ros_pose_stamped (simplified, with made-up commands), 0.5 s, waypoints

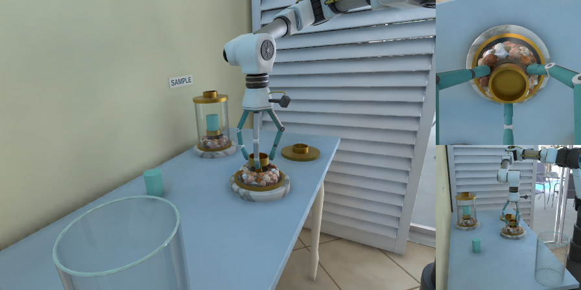R 381 -271 88, 0 0 -100, 88 48 0, 65, tips 0 -39 199, 34 19 200, -34 20 200. Base. Camera 340 391 370, 22 -92 -33, -98 -21 -7
pose: {position: {x: 0.3815, y: -0.2709, z: 0.0881}, orientation: {x: -0.512, y: -0.859, z: -0.001, w: 0.001}}
gripper: {position: 0.0654}
thumb: {thumb_x: 0.0000, thumb_y: -0.0388, thumb_z: 0.1994}
index: {index_x: 0.0339, index_y: 0.0194, index_z: 0.1998}
middle: {middle_x: -0.0341, middle_y: 0.0197, middle_z: 0.1997}
base: {forward: 0.0000, left: 0.0000, turn_left: 0.000}

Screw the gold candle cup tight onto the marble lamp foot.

pose: {position: {x: 0.3816, y: -0.2715, z: 0.0879}, orientation: {x: -0.556, y: -0.831, z: 0.000, w: 0.000}}
gripper: {position: 0.0406}
thumb: {thumb_x: 0.0000, thumb_y: -0.0288, thumb_z: 0.1985}
index: {index_x: 0.0221, index_y: 0.0132, index_z: 0.1980}
middle: {middle_x: -0.0230, middle_y: 0.0130, middle_z: 0.1979}
base: {forward: 0.0000, left: 0.0001, turn_left: 0.000}
